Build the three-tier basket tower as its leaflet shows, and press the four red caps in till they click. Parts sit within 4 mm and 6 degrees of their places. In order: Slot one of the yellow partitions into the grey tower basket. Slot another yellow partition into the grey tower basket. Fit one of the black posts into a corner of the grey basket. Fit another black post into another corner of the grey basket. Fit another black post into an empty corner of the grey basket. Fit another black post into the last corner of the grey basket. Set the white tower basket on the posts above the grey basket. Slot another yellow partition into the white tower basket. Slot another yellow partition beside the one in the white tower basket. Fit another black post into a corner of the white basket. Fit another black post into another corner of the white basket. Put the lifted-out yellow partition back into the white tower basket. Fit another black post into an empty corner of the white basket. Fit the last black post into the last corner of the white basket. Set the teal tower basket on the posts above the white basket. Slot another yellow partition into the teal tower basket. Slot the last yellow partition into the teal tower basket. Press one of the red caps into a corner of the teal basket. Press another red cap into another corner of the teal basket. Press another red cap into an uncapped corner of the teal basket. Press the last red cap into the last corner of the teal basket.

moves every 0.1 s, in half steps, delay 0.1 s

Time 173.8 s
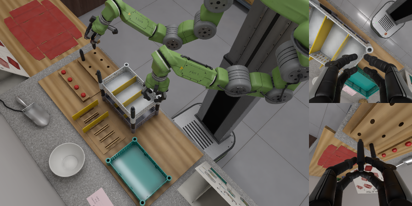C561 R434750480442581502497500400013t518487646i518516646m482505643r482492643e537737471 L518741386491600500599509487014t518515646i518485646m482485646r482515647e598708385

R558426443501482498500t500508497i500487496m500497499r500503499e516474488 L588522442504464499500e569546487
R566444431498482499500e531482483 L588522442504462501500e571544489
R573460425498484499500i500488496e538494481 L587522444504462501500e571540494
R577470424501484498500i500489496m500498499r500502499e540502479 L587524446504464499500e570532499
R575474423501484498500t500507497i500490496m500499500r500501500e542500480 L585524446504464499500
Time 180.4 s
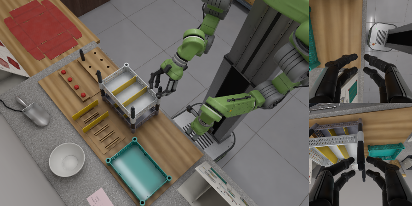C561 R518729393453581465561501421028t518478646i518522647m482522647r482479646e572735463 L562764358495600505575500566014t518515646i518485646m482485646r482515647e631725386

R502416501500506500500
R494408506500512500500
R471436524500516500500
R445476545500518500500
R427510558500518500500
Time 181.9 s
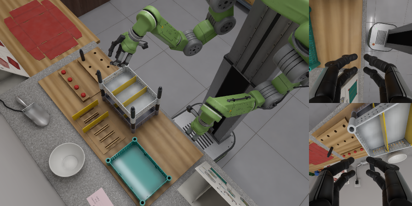C561 R464735434444582487523500403027t518478646i518522647m482522647r482479646e554734460 L561764358495600505575500566014t518515646i518485646m482485646r482515647e631725386

R421536563499516502500
R421536563499516502500
R421536561501516503500
R421536561502516501500
R421536561500516500500
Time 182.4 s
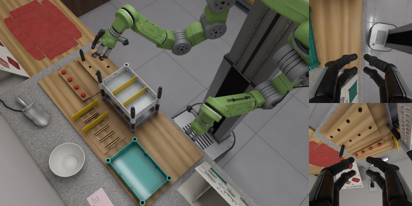C561 R444744450443582495510500400027t518478646i518522647m482522647r482479646e543736462 L562764358495600505575500566014t518515646i518485646m482485646r482515647e631725386

R421536563499518502500
R421536561501516503500
R422534559501516503500
R430534553501516503500
R453534535499512502500
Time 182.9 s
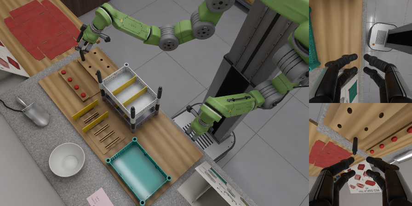C561 R422754467443582503494500400027t518478646i518522647m482522647r482479646e529732466 L561764358495600505575500566014t518515646i518485646m482485646r482515647e631725386

R475530517499508502500
R492516504
R503502499
hold
hold
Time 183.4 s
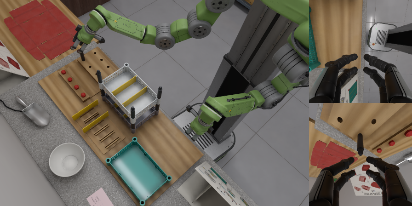C561 R418758469443582505491500400027t518478646i518522647m482522647r482479646e527732466 L562764358495600505575500566014t518515646i518485646m482485646r482515647e631725386

hold
hold
hold
R503498497
hold
hold
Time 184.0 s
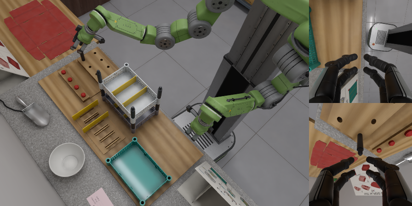C561 R418758469443582505491500400027t518478646i518522647m482522647r482479646e527732466 L561764358495600505575500566014t518515646i518485646m482485646r482515647e631725386

R503500499
R502512501
R499524502
R501532503
R502530501
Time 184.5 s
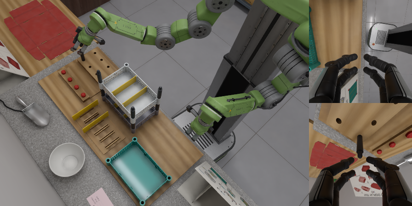C561 R418762469443582505491500400027t518478646i518522647m482522647r482479646e528734466 L561764358495600505575500566014t518515646i518485646m482485646r482515647e631725386

R504530499
R504524499
R504512499
hold
R503498499
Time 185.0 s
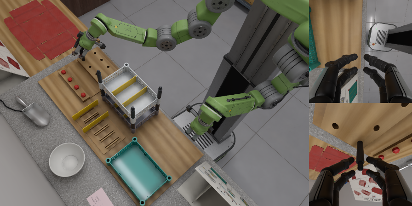C561 R418769469443582505491500400027t518478646i518522647m482522647r482479646e529735466 L561764358495600505575500566014t518515646i518485646m482485646r482515647e631725386

hold
Rt500502500i500497500m500497500r500501501
Rt500504500i500494500m500495500r500504501
Rt500504500m500495500
Rt500504500i500494500m500495500r500506500
Rt500504500m500496500r500505500
Rt500501500i500498499m500498499r500502499
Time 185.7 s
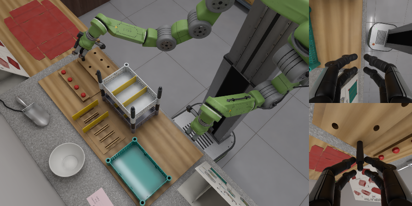C561 R418769469443582505491500400017t518483646i518516647m482516647r482484647e529735466 L561764358495600505575500566014t518515646i518485646m482485646r482515647e631725386

Rt500510496i500484493m500485494r500515494
Rt500517492i500474487m500476488r500524488
R502494501i500476489m500480490r500520490
R502472501t500516493m500486493r500514493
R504446499t500515494i500478490m500488494r500513494
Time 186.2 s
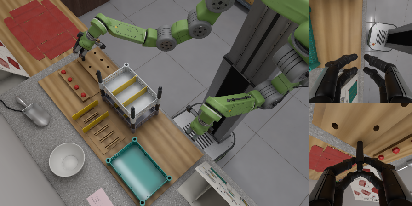C561 R418768469443582505491500400012t518485646i518513646m482505643r482494643e529734466 L561764358495600505575500566014t518515646i518485646m482485646r482515647e631725386

R514422494500502500500i500479490r500512494
R525408487i500478490r500513494
R543410476t500516493i500477489m500486493r500514493
R563424468500502500500
R578442460
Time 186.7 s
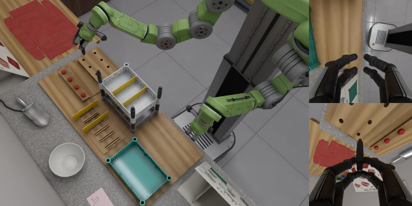C561 R427745465442582506489500401012t518485646i518513646m482505643r482494643e530732464 L561764358495600505575500566014t518515646i518485646m482485646r482515647e631725386

R586456454t500515494i500478490m500487494r500513494
R589462451501502498500
R591464454i500479491m500488494r500512494e551498485 Le498502499
R591466454t500514494i500480491m500489494r500511494
R589466453501502498500t500513495i500481492m500490495r500510495
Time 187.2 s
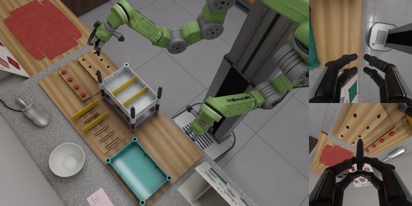C561 R450734452442581507488500401012t518485646i518513646m482505643r482494643e545733460 L561764358495600505575500566014t518515646i518485646m482485646r482515647e631725386

R591466454t500512495i500482492m500491496r500509496
R591466454i500482493
R588468455499502497500i500483493m500492496r500508496
R581472457t500511495
R561488467t500511496i500484494m500493497r500507497
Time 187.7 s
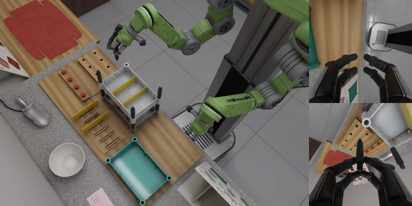C561 R472726441442581507487500401012t518485646i518513646m482505643r482494643e558731458 L562764358495600505575500566014t518515646i518485646m482485646r482515647e631725386

R540506481
R520508492
Rt500510496m500494497
Ri500485494r500506497
Rt500509497i500486495m500495498r500505498
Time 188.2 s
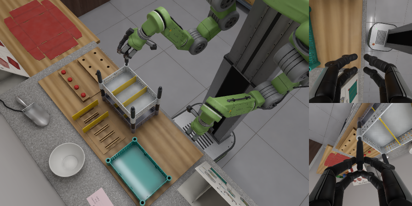C561 R479727437443582507487500401013t518485646i518514647m482506643r482494644e561731459 L561764358495600505575500566014t518515646i518485646m482485646r482515647e631725386

Ri500487495m500496498r500504498
hold
R504498501t500508496i500488495r500504498
Rt500508497i500489496m500497499r500503499
Rt500507497m500498499
Rt500509496i500487495m500496498r500504498
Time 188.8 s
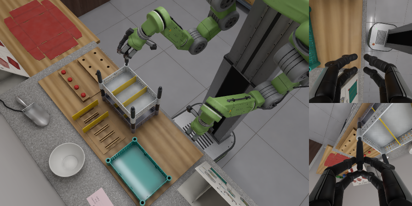C561 R479727437443582507487500401013t518484646i518514647m482506644r482493644e561731459 L562764358495600505575500566014t518515646i518485646m482485646r482515647e631725386

Rm500495498r500505498
hold
R504500501501500503500t500510496i500485494m500493497r500507497
R504504501t500511496i500484493r500508496
R502508501501500503500m500493497
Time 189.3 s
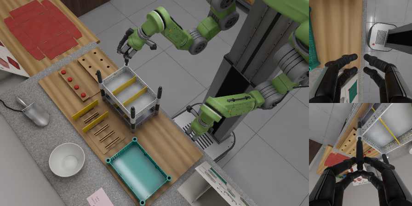C561 R479727437443581508487500401013t518485646i518514647m482506643r482494644e562731459 L562764358495600505575500566014t518515646i518485646m482485646r482515647e631725386

R502510501
R502512501r500507497
R501514503
R503516503
R504514501t500510496i500485494m500494497r500506497
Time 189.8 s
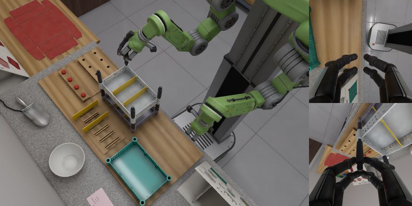C561 R479731437442581508487500401013t518485646i518513647m482506643r482494643e563734460 L562764358495600505575500566014t518515646i518485646m482485646r482515647e631725386

R502512501
R502510501
R504506501
hold
hold
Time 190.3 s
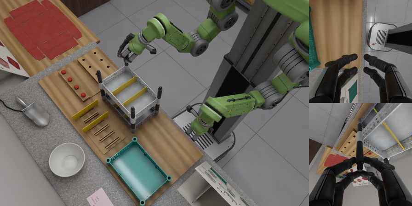C561 R479733437442581508487500401013t518485646i518513647m482506643r482494643e564736460 L562764358495600505575500566014t518515646i518485646m482485646r482515647e631725386

hold
Rt500505498i500492497m500497499r500503499
Rt501500500i500499500m500499500r500501500
R502498501t500499500i500501500m500501500r500499500
Rt500499500i500502500m500502500r500498500
Rt500498500i500502500m500502500r500498500
Rt500497500i500503500m500503500r500497500
Rt500494500i500506500m500510501r500491501
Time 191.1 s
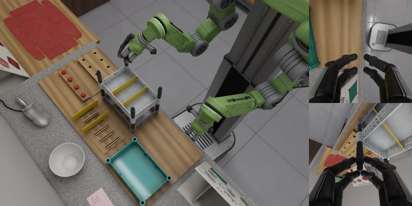C561 R479733437442581508487500401019t519481646i518517647m482509644r482491644e564735460 L562764358495600505575500566014t518515646i518485646m482485646r482515647e631725386

R501498503t500496500m500511502r500489502
Rt500499500m500510502r500490502
Rm500506502
R502498501r500497501
R502492501m500502501
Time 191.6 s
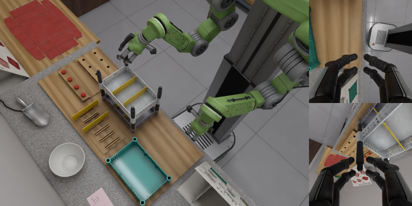C561 R479733437442581508487500401027t519478647i518522647m482521646r482479646e564735460 L562764358495600505575500566014t518515646i518485646m482485646r482515647e631725386

R502472501
R502448501m500501500r500499500
R503426497501492498500
R500420487502484492500
R493458458503480490500
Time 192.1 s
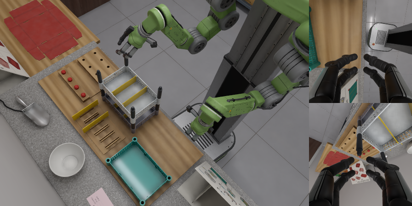C561 R479719436444583506493502400027t519478647i518522647m482522647r482478646e558725457 L562764358495600505575500566014t518515646i518485646m482485646r482515647e631725386

R487508429503478490500
R484536413503478490500
R481544410501478490500
R476546410501478490500
R473546414501478490500
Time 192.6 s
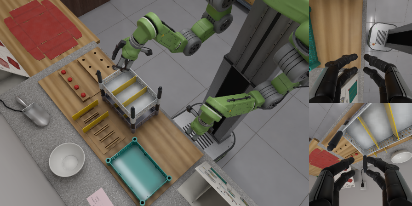C561 R474727413452588498513505401027t519478647i518522647m482522647r482478646e549723448 L561764358495600505575500566014t518515646i518485646m482485646r482515647e631726386

R470546419501476490500
R465546419501476490500
R458546423501478492500
R450546427501478492500
R442546431501476492500
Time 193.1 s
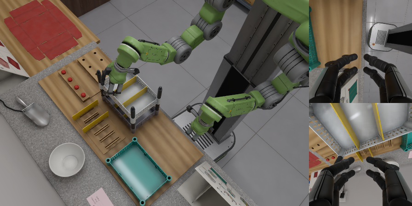C561 R463740391463593492534506406027t519478647i518522647m482522647r482478646e537723437 L562764358495600505575500566014t518515646i518485646m482485646r482515647e631726386

R437546435501478492500
R434544439501478492500
R435546441501478492500
R448560454499478491500
R464576469499478491500
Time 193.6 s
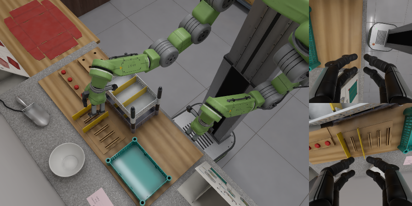C561 R446754375475596489553504415027t519478647i518522647m482522647r482478646e521714427 L561764358495600505575500566014t518515646i518485646m482485646r482515647e631725386

R482586486501478492500
R495586496500480494500
R502572501499486496500
R501550503499490497500
R501524503
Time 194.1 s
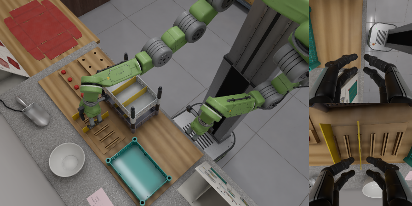C561 R443774373484598487566501425027t519478647i518522647m482522647r482478646e517712426 L562764358495600505575500566014t518515646i518485646m482485646r482515647e631725386

hold
R502500501
hold
R502502501t500503500i500496500m500497500r500502500
R502512501t500505500i500494500m500495500r500505500
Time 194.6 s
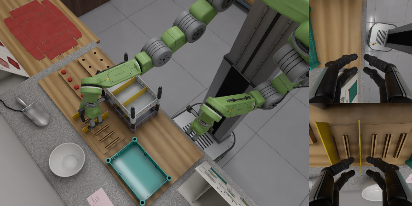C561 R443776373484598486566500425024t519480647i518520647m482521647r482479646e517712426 L562764358495600505575500566014t518515646i518485646m482485646r482515647e631725386

R500526500t500505500m500495500
R500530500t500504500i500496500m500495500r500505500
R502526501t500503499i500495498m500496499r500504499
R502514501t500508497i500486495m500488496r500512496
Rt500500501i500500499m500499500r500501500
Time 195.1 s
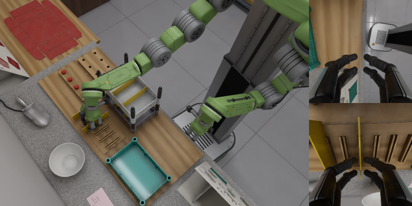C561 R443782372484598487566500425008t519487645i518511645m482513645r482487645e516712425 L561764358495600505575500566014t518515646i518485646m482485646r482515647e631725386

Rt500498501i500504501m500502501
hold
Lt500501500m500499500
Ri500501501 Lt500514504i500487504m500486504r500513504
Lt500544503i500457503m500457503r500542503
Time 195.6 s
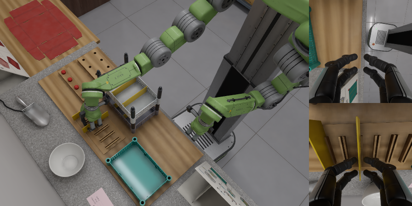C561 R443782372484598486566500425014t519485646i518515646m482514646r482485646e516712425 L562764358495600505575500566020t518518647i518483647m482482647r482518648e631725386

Lt500563495i500432493m500432493r500566493
Lt500565480i500431481m500431481r500570480
Lt500544478i500451478m500451478r500550478
Lt500523484
hold
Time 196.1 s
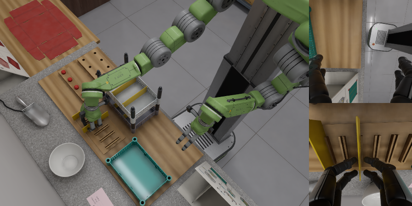C561 R443782372484598486566500425014t519485646i518515647m482514646r482485646e516712425 L562764358495600505575500566126t518598631i518400630m482399630r482601630e631725386

Lt500505495
Lt500501498
Rt500503500i500496500m500497500r500503500
Rt500505500i500495500m500496500r500504500
Ri500495500m500495500r500504500
Rt500505500i500495500m500495500r500504500
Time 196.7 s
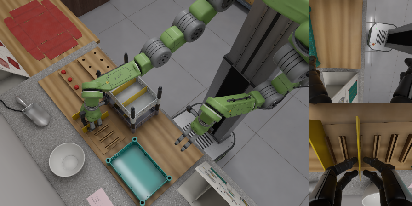C561 R443782372484598486566500425007t519489646i518512647m482512646r482488646e516712425 L562764358495600505575500566126t518601627i518398629m482398629r482602629e631725386

Rt500504500i500495500m500495500r500504500
Rt500504500i500494500m500495500r500504500
R503490503t500499500i500499499m500495500r500504500 L496496499
R503468503t500508496i500488494m500489495r500510495 L484488491
R499440504t500519489i500473483m500474484r500526484 L465486478
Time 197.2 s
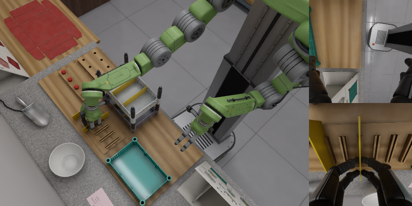C561 R443781373484598487566500425001t519491647i518508647m482507647r482491647e516713426 L561763357495600505575500566126t518601627i518398629m482398629r482602629e629725385

R493416508t500529482i500462472m500462471r500538472 L442496464
R485406520t500529481i500460470m500462470r500539471 L424508454
R471408537501502498500t500528482i500461471 L417514452
R459422554501504498500r500538472 L415514450
R449442567 L415512450
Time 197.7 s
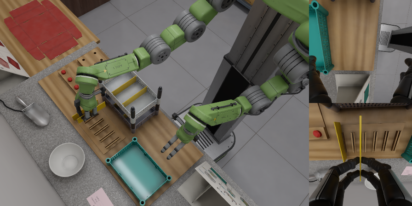C561 R438758378484598486565500424000t519494645i518506646m482505646r482493645e512707429 L542765346496600506575499566126t518601627i518398629m482398629r482602629e609723375

R441458580 L415512451
R437472585500502500500 L415514451
R441480586 L415514449
R450484589502502501500 L418512448
R461482595502504501500 L418514448
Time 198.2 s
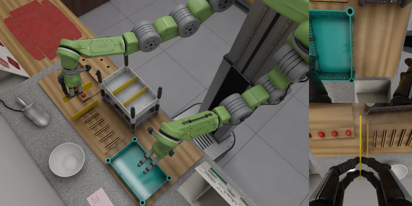C561 R421750400484598486564500423000t519494645i518506646m482505646r482493645e502698439 L518769332497600506575498566126t518601627i518398629m482398629r482602629e586718362

R483482599 L421514451
R507480601500502500500 L432516457
R534482595500502500500 L455520471
R558482588 L478520484
R576482577501502498500 L496510494
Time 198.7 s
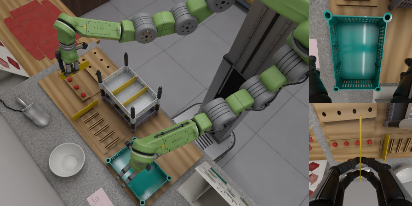C561 R421746426483598487562500422000t519494645i518506646m482505646r482493645e507707452 L500774321497600506575499566126t518601627i518398629m482398629r482602629e571709354

R585484568
R589486562503502499500
R588488560503502497500
R585490557501502496500 L503500499
R576494550
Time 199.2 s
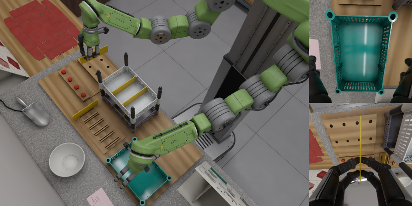C561 R445742447482598487560501420000t519494645i518506646m482505646r482493645e525716461 L500775321495600505575500566126t518601627i518398629m482398629r482602629e571710354

R556506535501502496500
R535514522
R518510508
hold
hold
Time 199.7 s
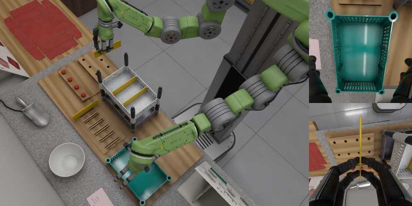C561 R453744452483598488560500420000t519494645i518506646m482505646r482493645e532719464 L500775321495600505575500566126t518601627i518398629m482398629r482602629e571710354

hold
hold
hold
hold
L506498500
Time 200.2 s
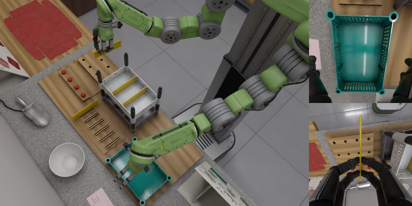C561 R453744452484598488560500420000t519494645i518506646m482505646r482493645e532719464 L500775321495600505575500566126t518601627i518398629m482398629r482602629e571710354

hold
hold
Lt500499501i500501501m500501501r500499501
Lt500495504i500505503m500506503r500494503
hold
Lt500495504i500505503m500504502r500496502
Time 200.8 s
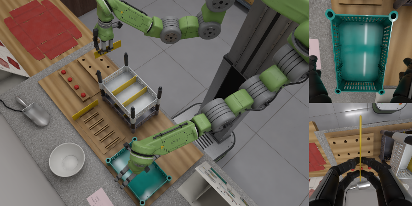C561 R453744452484598488560500420000t519494645i518506646m482505646r482493645e532719464 L500775321495600505575500566126t518597630i518402632m482403632r482597632e572710354

Lt500495505i500505503m500506503r500495503
Lt500499501i500502502m500502502r500498502
Lt500492505i500514508m500515508r500485508
Lt500498501i500503501m500502501r500498501
Lm500499499r500500499
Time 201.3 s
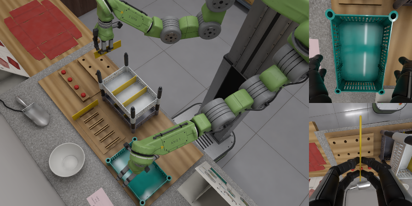C561 R453744452484598488560500420000t519494645i518506646m482505646r482493645e532719464 L500775321495600505575500566126t518590636i518412637m482413637r482588637e572710354

L504510501
L504528501
L504538499
L504536499
L504522499
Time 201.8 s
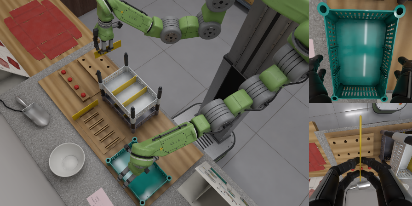C561 R453744452484598488560500420000t519494645i518506646m482505646r482493645e532719464 L500782321495600505575500567126t518591635i518409635m482408635r482591635e571712354

L504508501
hold
hold
Li500500501m500501501r500499501
Lt500496504i500504504m500505504r500496504
hold
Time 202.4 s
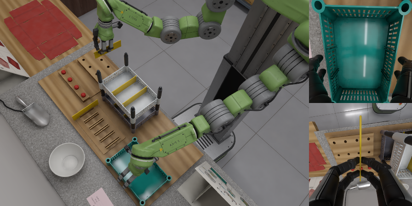C561 R453744452484598488560500420000t519494645i518506646m482505646r482493645e532719464 L500784321495600505575500566126t518591636i518409636m482410636r482591636e571712354

Ri500462472 Lt500495504i500507505m500506504r500495504
Lt500493504i500507505m500506504r500493505
Lt500494504i500507505m500506504r500493505
Li500502501m500501500r500498501
Lt500495502i500512505m500510504r500488505
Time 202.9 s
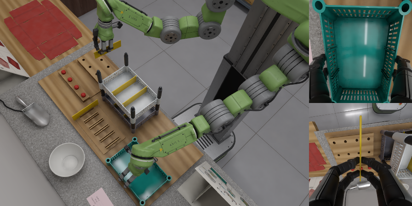C561 R453744452484598488560500420000t519494645i518506646m482505646r482493645e532719464 L500783321495600505575500566126t518584641i518415641m482415640r482586640e571712354

Lt500487505i500526509m500524509r500474509
Lt500478507i500541511m500538511r500461511
Lt500477507i500540510m500538510r500461510
L504482501t500478507
L504456499
L503424499
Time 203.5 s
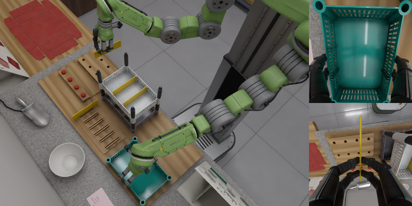C561 R453744452484598488560500420000t519494645i518506646m482505646r482493645e532719464 L500779321495600505575500566126t518582641i518418641m482418641r482583641e572711354

L504404501
L504392501
L504390501
L503390499
L503388499
